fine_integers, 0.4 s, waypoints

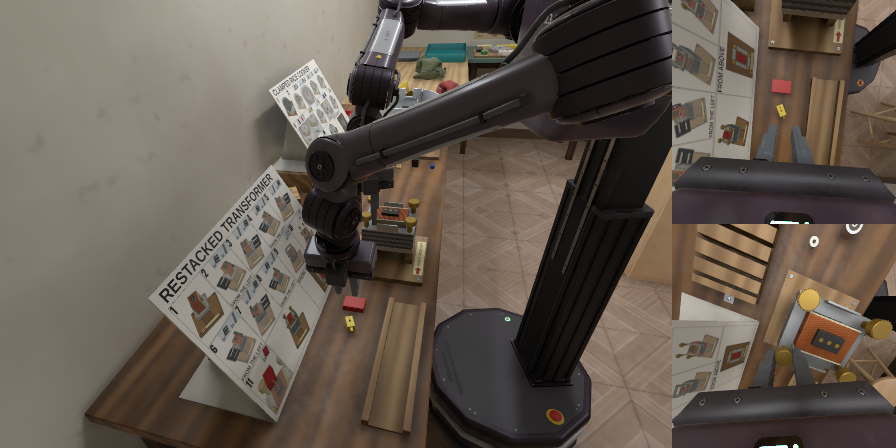R 469 59 154, 0 0 -100, -98 -18 0, 24. L 520 278 142, -7 -25 -96, -96 27 0, 20. Base. Camera 514 774 629, 3 -82 -57, -100 0 -6
46894,5878,15415,-24132,20071,16,2363,51987,27795,14217,17643,-23277,2354,1975,0,0,0

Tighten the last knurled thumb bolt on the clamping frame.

46978,5784,15332,-13394,28400,-7,1679,51988,27782,14215,17652,-23276,2329,1975,7,3,-5
